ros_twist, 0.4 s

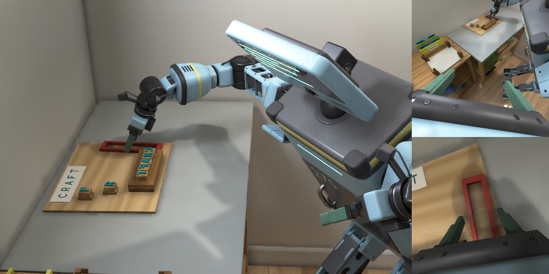R 398 -691 33, 34 -26 -90, -62 -79 0, 74. L 352 310 331, 18 -76 -62, -97 -3 -24, 110. Base. Camera 1004 1005 993, -41 -78 -47, -88 48 -4

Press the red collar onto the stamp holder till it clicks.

right_twist: {linear: {x: 0.001, y: 0.000, z: -0.013}, angular: {x: 0.00, y: 0.00, z: 0.00}}
right_gripper: {position: 0.074}
left_twist: {linear: {x: 0.000, y: 0.000, z: 0.000}, angular: {x: 0.00, y: 0.00, z: 0.00}}
left_gripper: {position: 0.110}
cmd_vel: {linear: {x: 0.000, y: 0.000}, angular: {z: 0.000}}
